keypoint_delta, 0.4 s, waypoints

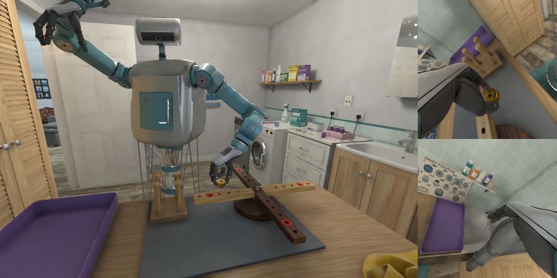R -449 -139 643, 0 100 0, -35 0 -94, 96, tips 15 -12 123, 21 106 124, 4 106 125. L 48 329 638, 0 100 0, 93 0 36, 17, tips 16 -25 124, 15 -69 125, 6 -44 67. Base. Camera 431, 0 25 97, 100 0 0

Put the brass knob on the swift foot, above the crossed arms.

R500500500 L565482489482499501516499499t500488497i501512497m500500496 B500500500
